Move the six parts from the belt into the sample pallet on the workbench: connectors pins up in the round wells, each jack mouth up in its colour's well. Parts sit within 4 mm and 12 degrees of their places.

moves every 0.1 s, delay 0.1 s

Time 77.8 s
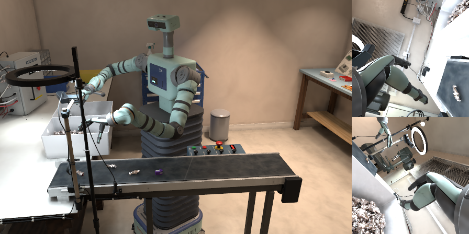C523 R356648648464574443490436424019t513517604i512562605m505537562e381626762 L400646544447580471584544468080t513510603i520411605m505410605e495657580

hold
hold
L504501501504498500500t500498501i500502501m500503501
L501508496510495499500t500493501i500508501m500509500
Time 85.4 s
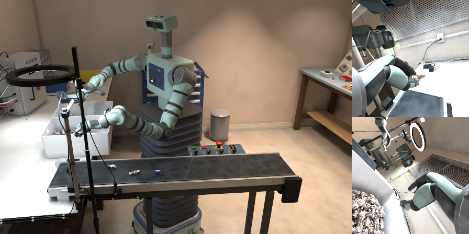C523 R353649659461574446486437424019t513517604i512562605m505537562e384626775 L384648556433572516559539570010t513474604i519452605m506450606e480665601

B480453446
B477448440
B474444436
B473441432
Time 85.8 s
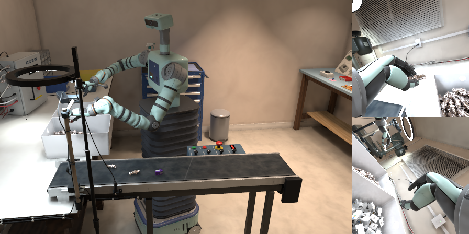C523 R346649710452574453472437428019t513517604i512562605m505537562e402626822 L358648604437572528571540558010t513474604i519452605m506450606e459665632

B472439430
B471438428
B472439429
B473441431
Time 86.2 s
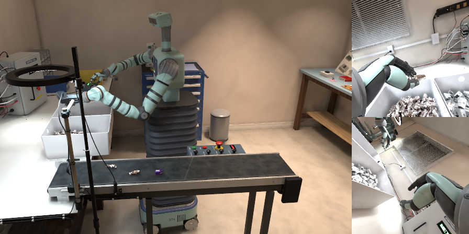C523 R350649761444574463459436434019t513517604i512562605m505537562e422626856 L342648655443572540581540543010t513474604i519452605m506450606e447665659

B474443435
B476447439
B479452445
B482458452
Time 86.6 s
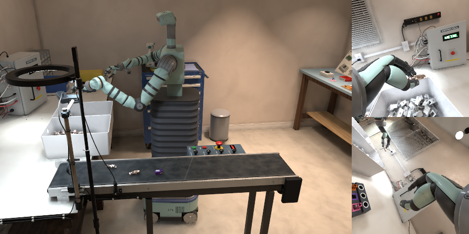C523 R367649820437574476446436445019t513517604i512562605m505537562e462626898 L335648718453572551588540524010t513474604i519452605m506450606e439665702

B485465460
B488473468
B492481478
B496489488
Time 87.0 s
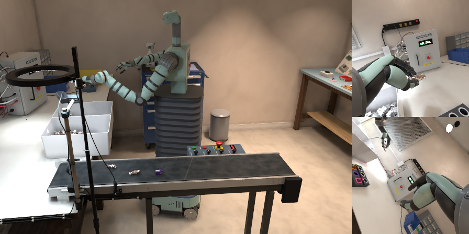C523 R380649846435574483440436452019t513517604i512562605m505537562e478626911 L337647748459572556590540515010t513474604i519452605m506450606e438664717

hold
hold
hold
hold
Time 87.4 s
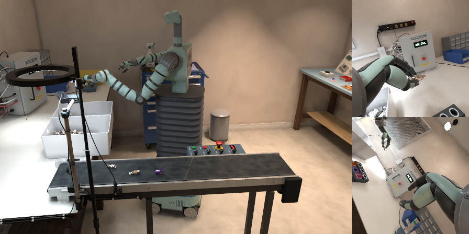C523 R383649850435574485439436453019t513517604i512562605m505537562e482626914 L338648753460572557591540513010t513474604i519452605m506450606e438664721

hold
L502503503496501499500
L499511504491502497500t500486496i500504499
L495521506485504495500
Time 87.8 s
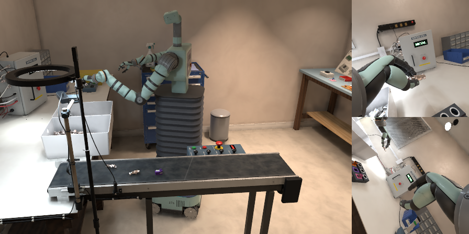C523 R383649851434574485439436453019t513517604i512562605m505537562e483626914 L338650753462575554591539510010t513474604i519452605m506450606e437664721

L493529509480505493500t500485495m499508496
L493532510476506492500i499505498m499509496
L494531510475507491500t501484494i498506498m499510495
L495529510475507491500t501482493i498507497m500511495
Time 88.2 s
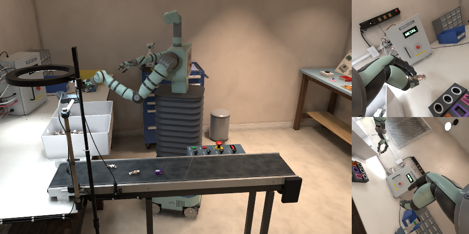C523 R382649850435574485439436453019t513517604i512562605m505537562e482626914 L335664757475592530595529491010t513474604i520452605m505450606e431659722

L496528510474506491500t501481493
L496527509474505491500
L497526508474505491500
L499526507475504492500
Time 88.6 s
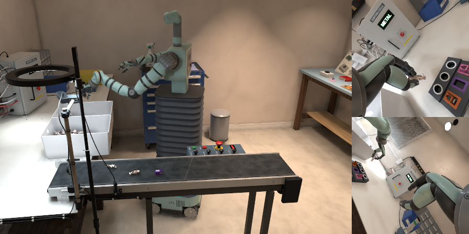C523 R383649850434574485439436453019t513517604i512562605m505537562e483626914 L333676760488599498597511476010t513473604i520452604m506450606e426654726

L501525506477503493500
L503518505483502495500
L503511503489501497500
L503505501t502484494i499505498m499510495
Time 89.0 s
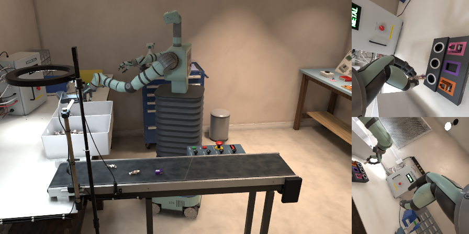C523 R382649850435574485439436453019t513517604i512562605m505537562e483626914 L333687762498594465595492471010t513473604i520452604m506450606e421647735

L502500499499500500500t501486495i499504499m499509496
R501498498 Lt501487496i499503499m499508496
L501499498500500500500
L501499499
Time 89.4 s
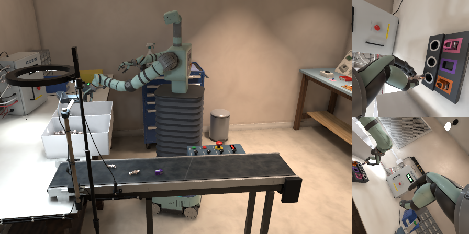C523 R383649850434574485439436453019t513517604i512562605m505537562e483626914 L333689762499592461595489471010t513474604i520452605m506450606e420646736

hold
hold
hold
L501502498495499500500
